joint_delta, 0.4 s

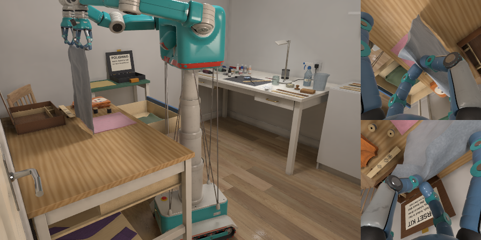R joints 84 18 -21 45 44 -114 5, 615 -168 1276, 7 2 -100, 93 37 8, 0, tips 0 -7 123, 76 0 122, 0 6 123, -76 0 122. L joints 102 21 -77 54 -81 93 75, 552 35 1269, 7 2 -100, 93 36 7, 1, tips 0 8 120, 75 0 122, 0 -6 118, -76 0 122. Torso joints 645. Base. Camera 551 1429 1383, -30 -89 -35, -94 33 -2

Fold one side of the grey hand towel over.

R480575374651676485675500t500523482i500500500m500466470r500500500 L507533511542512517473499t500483488i501500500m500523481r500500500 B500500500
